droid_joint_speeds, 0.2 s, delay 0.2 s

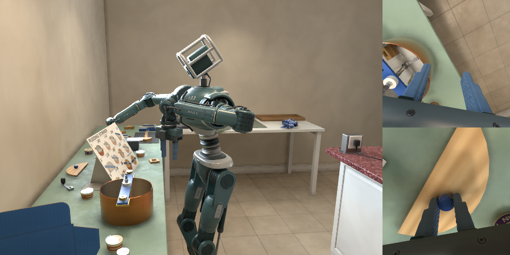R joints 82 64 -111 72 -84 63 -20, 465 -487 31, 0 0 -100, 46 -89 0, 23. L joints 108 83 -98 122 97 -98 -109, 347 365 256, 0 0 -100, -54 84 1, 49. Torso joints 489. Base. Camera 730 1549 654, -37 -90 -22, -93 38 1

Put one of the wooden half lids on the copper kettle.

[0.35, 0.20, 0.12, 0.26, -0.08, 0.44, 0.07, 1.00, 0.00, 0.00, 0.00, 0.00, 0.00, 0.00, 0.00, 0.56, 0.000, 0.000, 0.000, 0.00]
